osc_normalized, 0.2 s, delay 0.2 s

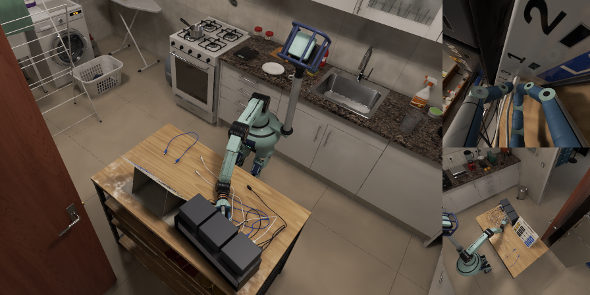R 737 333 54, 75 66 -1, -6 5 -100, 3, tips 0 -13 146, 6 5 145, -3 6 143. Base. Camera 1479 814 1574, -56 -41 -72, -64 77 6

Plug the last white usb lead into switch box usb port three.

[-0.013, -0.001, 0.000, 0.000, 0.000, 0.000, 1.00, 0.000, -0.115, 0.061, 0.125, 0.081, 0.100, -0.100, 0.078, 0.081, 0.000, 0.000, 0.000]
